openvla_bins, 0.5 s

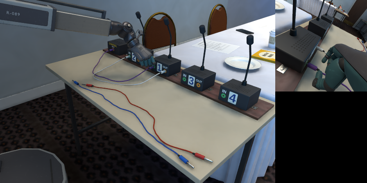R 59 -134 1260, 21 76 62, 65 36 -67, 11, tips 17 27 104, 17 69 106, 6 36 87, -8 31 78, -18 32 70. Base. Camera 549, -1 -87 -49

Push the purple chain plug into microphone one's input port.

128 141 136 128 128 128 30 128 128 128 128 128 128 128 128 128 128 128 128 128 128 128 128 128 128
